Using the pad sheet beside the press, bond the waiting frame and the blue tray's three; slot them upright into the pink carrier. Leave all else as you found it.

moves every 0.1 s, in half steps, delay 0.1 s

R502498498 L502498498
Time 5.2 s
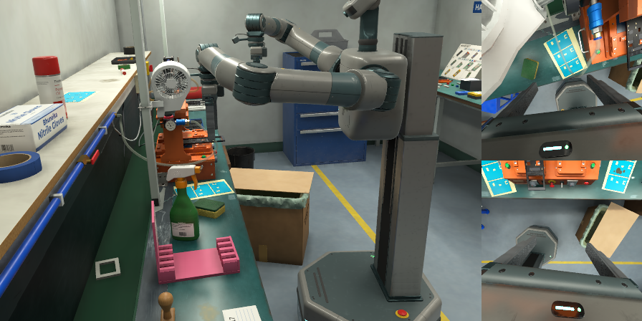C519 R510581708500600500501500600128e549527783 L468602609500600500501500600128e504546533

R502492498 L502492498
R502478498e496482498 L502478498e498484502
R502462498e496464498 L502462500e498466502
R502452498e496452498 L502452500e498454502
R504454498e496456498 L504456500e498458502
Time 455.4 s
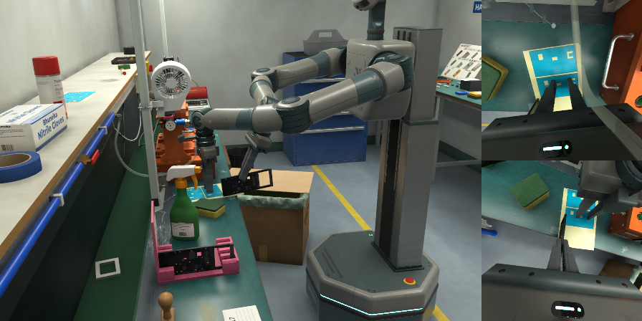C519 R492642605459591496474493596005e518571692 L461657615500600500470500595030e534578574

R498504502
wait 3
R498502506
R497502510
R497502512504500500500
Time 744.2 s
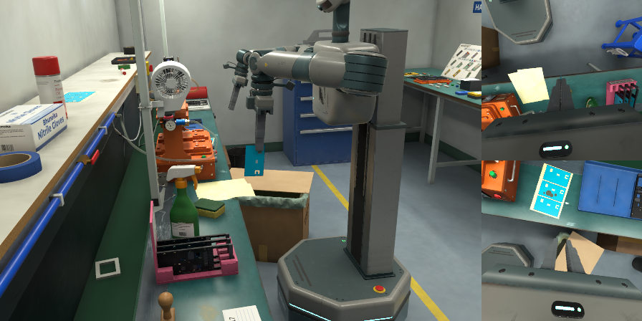C519 R477622797470595495485501599020e576559835 L506605573493600501515502401000e568538506

B507463500
B506468500
B506474500
B505480501
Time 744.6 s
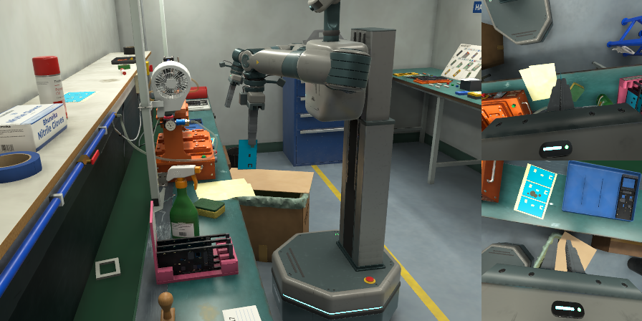C519 R472621812470595495485501599020e570559851 L501605588493600501515502401000e563538522

B503485501
B502491500
hold
hold
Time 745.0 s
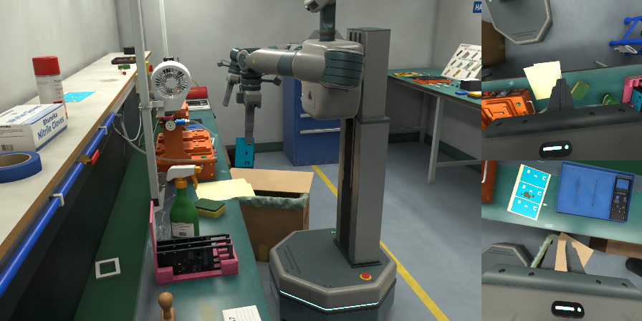C519 R470622817470595495485501599020e567559857 L499605593493600501515502401000e561538528

hold
hold
hold
R498500502
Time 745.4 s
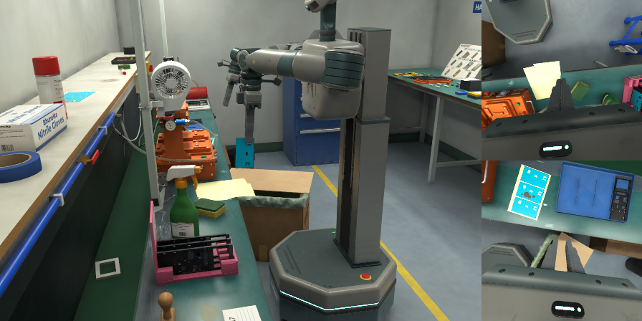C519 R470621817470595495485500599020e567559857 L499605593493600502515503401000e560538528

R487500511500500502500
R467500522500500504500
R441502540498500506500
R417506554499500508500
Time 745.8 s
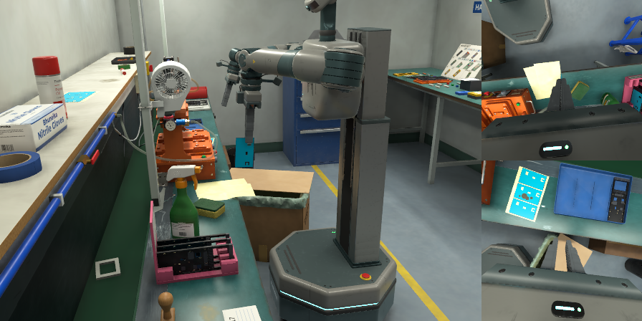C519 R467622819469595495485500599020e566559857 L499605593493600502515503401000e560538528

R402508567499500510500
R393508573499500512500
R389508578499500514500
R385508578499502514500
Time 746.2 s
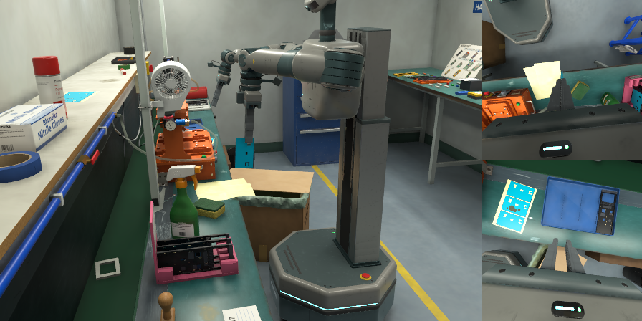C519 R451623829464593494485501599020e559558857 L499605593493600502515503401000e560538528

R385508578501502514500
R383508578501502514500
R385506578501500514500
R385506578501500514500
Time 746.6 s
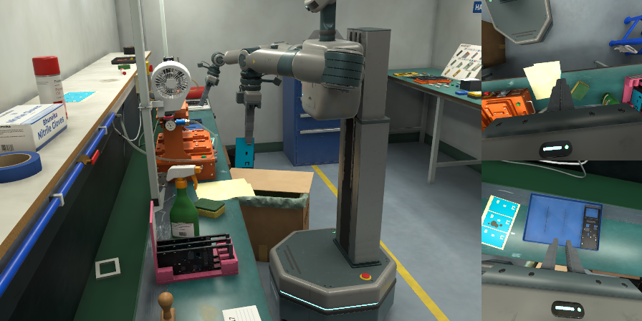C519 R433625842458591493485501599020e547557855 L499605593493600502515503401000e560538528

R385506578501502514500
R385506578499502514500e398500467 Le498502500
R385512576499502512500
R387520572501502512500
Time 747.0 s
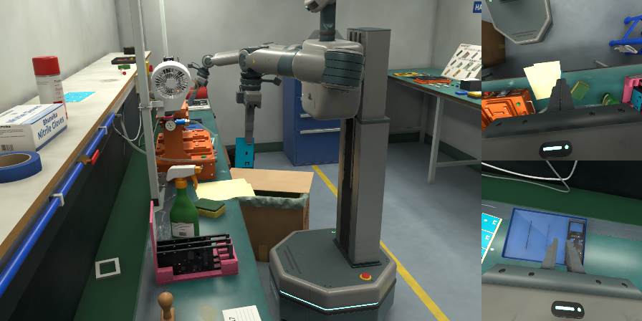C519 R415627854453588492485501599020e533557852 L499605593493600502515503401000e560538528

R402544557501502512500
R420566537
R447572520
R466562508
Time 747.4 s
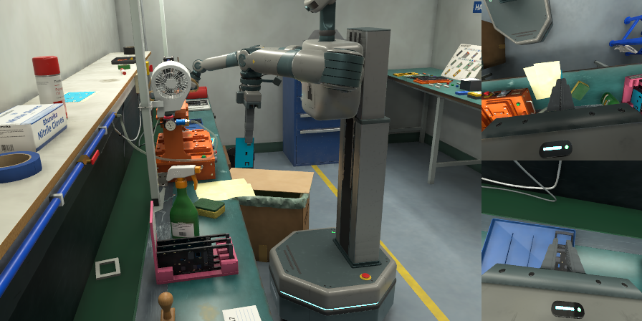C519 R399634863449585491486501599020e516560844 L499605593493600502515503401000e560539528

R484540503
R494520500502500502500
hold
hold
